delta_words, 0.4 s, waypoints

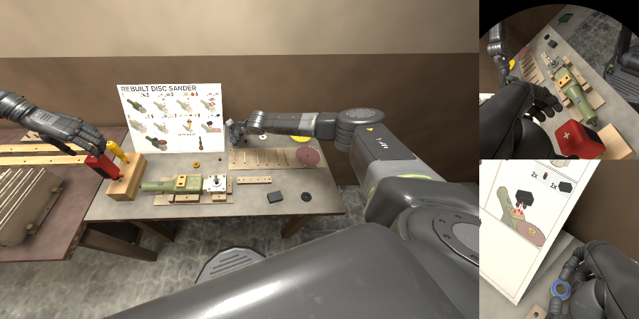R -37 597 548, -32 94 -9, -28 0 96, 12, tips 17 27 107, 17 64 108, 6 44 67, -10 41 59, -21 40 54. L -452 389 306, 0 100 0, -100 0 5, 62, tips 15 -8 124, 21 -85 125, 4 -86 125, -12 -86 122, -28 -88 109. Base. Head -17 53. Camera 640, 0 81 59, 100 0 0

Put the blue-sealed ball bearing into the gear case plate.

R left 17 up 63 near 82 cw 3 close 12t500503499i501495498m500500499r500500500l500500499 L right 0 close 1t500500500i500499500m500500500r500500500l500501500 B500500500
